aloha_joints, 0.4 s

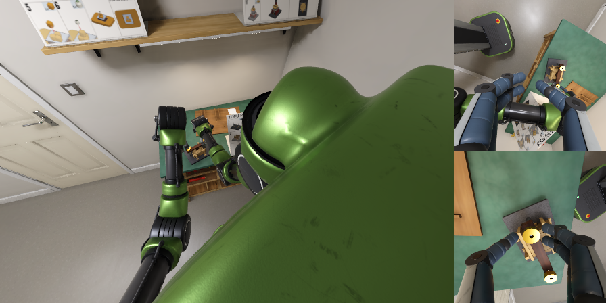R joints 25 19 72 -8 -56 -167, 584 -468 963, -6 4 -100, -81 59 7, 38, tips 0 -28 145, 12 27 147, -12 27 147. L joints -54 38 92 -21 -96 -154, 467 -248 1258, -1 0 -100, 94 -33 -1, 16, tips 0 17 146, 12 -16 146, -12 -16 147. Torso joints 822. Base. Head -54 57. Camera 76 -59 1814, 32 -43 -84, -81 -59 0
[-0.948, 0.660, 1.614, -0.375, -1.668, -2.684, 0.13, 0.000, 0.017, 0.146, 0.012, -0.016, 0.146, -0.012, -0.016, 0.147, 0.436, 0.339, 1.255, -0.137, -0.976, -2.910, 0.30, 0.000, -0.028, 0.145, 0.012, 0.027, 0.147, -0.012, 0.027, 0.147, 0.822, 0.000, 0.000, 0.000, -0.936, 1.003]

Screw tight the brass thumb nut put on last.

[-0.948, 0.660, 1.614, -0.375, -1.668, -2.684, 0.14, 0.000, 0.017, 0.146, 0.012, -0.016, 0.146, -0.012, -0.016, 0.147, 0.434, 0.339, 1.250, -0.141, -0.974, -2.901, 0.19, 0.000, -0.020, 0.145, 0.012, 0.019, 0.147, -0.012, 0.020, 0.147, 0.822, 0.000, 0.000, 0.000, -0.936, 1.003]
